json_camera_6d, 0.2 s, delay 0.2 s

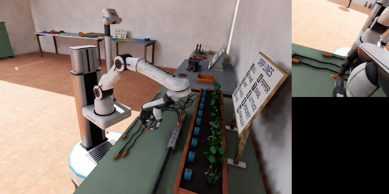R 11 175 947, -16 97 18, -83 -23 51, 0, tips 25 52 155, 27 77 157, 9 64 89, -15 61 79, -31 59 72. Base. Camera 1420, 3 -90 -43
{"arm": {"position": [0.011, 0.175, 0.947], "rotation": [-0.537, 0.066, -0.841, -0.829, -0.229, 0.511], "gripper": 0.000, "thumb": [0.025, 0.052, 0.155], "index": [0.027, 0.077, 0.157], "middle": [0.009, 0.064, 0.089], "ring": [-0.015, 0.061, 0.079], "little": [-0.031, 0.059, 0.072]}, "base": [0.000, 0.000, 0.000]}

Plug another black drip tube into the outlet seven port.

{"arm": {"position": [0.051, 0.156, 0.944], "rotation": [-0.720, 0.288, -0.631, -0.690, -0.198, 0.696], "gripper": 0.000, "thumb": [0.026, 0.064, 0.150], "index": [0.029, 0.066, 0.151], "middle": [0.009, 0.064, 0.089], "ring": [-0.015, 0.061, 0.079], "little": [-0.030, 0.059, 0.072]}, "base": [0.000, 0.000, 0.000]}
